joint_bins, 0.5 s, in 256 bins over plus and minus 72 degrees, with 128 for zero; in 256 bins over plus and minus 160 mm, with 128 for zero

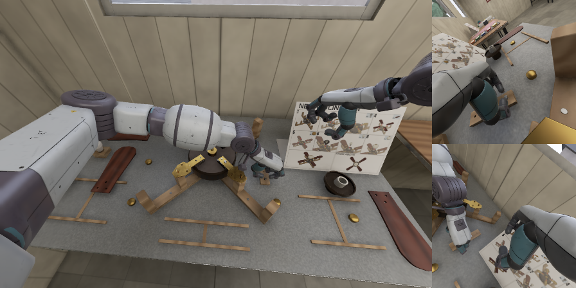R joints 127 73 -96 124 79 -55 23, 645 -264 274, 1 0 -100, 85 52 1, 22, tips 24 28 133, 25 87 135, 9 54 92. L joints 104 28 -102 106 77 -35 -6, 587 -145 25, 1 -7 -100, -9 99 -7, 7, tips 24 -38 133, 26 -77 135, 9 -54 93. Torso joints 429. Base. Camera 216 12 620, 66 11 -75, 16 -99 0

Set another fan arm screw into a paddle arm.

128 128 128 128 128 128 128 47 128 128 128 128 128 128 128 128 128 126 127 128 127 126 129 128 14 128 128 128 128 128 128 128 128 128 128 128 128 128
